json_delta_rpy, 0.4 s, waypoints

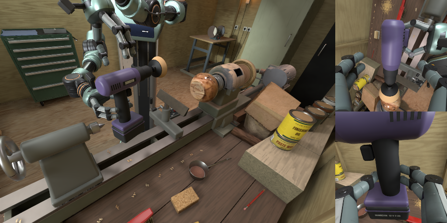R 740 127 1139, 46 89 1, 89 -46 -1, 35, tips 0 -30 145, 12 22 147, -12 22 147. L 701 116 1283, 20 36 -91, -47 -78 -42, 100, tips 0 59 145, 12 -58 147, -12 -58 147. Camera 1094 288 1413, -80 -4 -59, -11 99 8

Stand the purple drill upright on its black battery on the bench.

{"right": {"position": {"x": -0.7, "y": -0.1, "z": 2.9}, "rotation": {"roll": 0.4, "pitch": 0.4, "yaw": 0.0}, "grip": 0.16, "thumb": {"thumb_x": 0.0, "thumb_y": 29.6, "thumb_z": -11.1}, "index": {"index_x": 0.0, "index_y": -25.1, "index_z": -9.9}, "middle": {"middle_x": 0.0, "middle_y": -26.4, "middle_z": -10.8}}, "left": {"position": {"x": 4.3, "y": 8.1, "z": -22.6}, "rotation": {"roll": -1.6, "pitch": 0.3, "yaw": -0.4}, "grip": 0.71, "thumb": {"thumb_x": 0.0, "thumb_y": -6.7, "thumb_z": 0.0}, "index": {"index_x": 0.0, "index_y": 5.2, "index_z": 0.0}, "middle": {"middle_x": 0.0, "middle_y": 4.0, "middle_z": 0.0}}}
